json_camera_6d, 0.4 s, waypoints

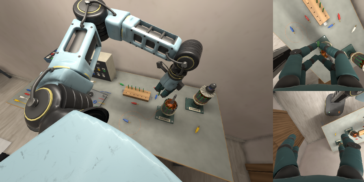R 435 171 -53, 0 59 81, -74 -54 39, 112, tips 19 -66 131, 19 66 131, -19 66 131, -19 -66 131. L 130 4 483, -8 48 87, 82 -47 33, 2, tips 19 8 131, 19 -10 131, -19 -7 131, -19 5 131. Base. Head 42 54. Camera 647, 0 -59 -81
{"right": {"position": [0.435, 0.171, -0.053], "rotation": [-0.670, 0.601, -0.436, -0.743, -0.542, 0.393], "gripper": 0.112, "thumb": [0.019, -0.066, 0.131], "index": [0.019, 0.066, 0.131], "middle": [-0.019, 0.066, 0.131], "ring": [-0.019, -0.066, 0.131]}, "left": {"position": [0.130, 0.004, 0.483], "rotation": [-0.565, -0.745, 0.355, 0.821, -0.465, 0.330], "gripper": 0.002, "thumb": [0.019, 0.008, 0.131], "index": [0.019, -0.010, 0.131], "middle": [-0.019, -0.007, 0.131], "ring": [-0.019, 0.005, 0.131]}, "base": [0.000, 0.000, 0.000], "head": [0.735, 0.943]}

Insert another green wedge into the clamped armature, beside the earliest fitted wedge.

{"right": {"position": [0.437, 0.172, -0.053], "rotation": [-0.670, 0.601, -0.436, -0.743, -0.543, 0.392], "gripper": 0.112, "thumb": [0.019, -0.066, 0.131], "index": [0.019, 0.066, 0.131], "middle": [-0.019, 0.066, 0.131], "ring": [-0.019, -0.066, 0.131]}, "left": {"position": [0.194, 0.060, 0.462], "rotation": [-0.260, -0.866, 0.427, 0.964, -0.212, 0.159], "gripper": 0.000, "thumb": [0.019, 0.001, 0.128], "index": [0.019, 0.003, 0.126], "middle": [-0.019, 0.003, 0.127], "ring": [-0.019, -0.006, 0.126]}, "base": [0.000, 0.000, 0.000], "head": [0.733, 0.942]}
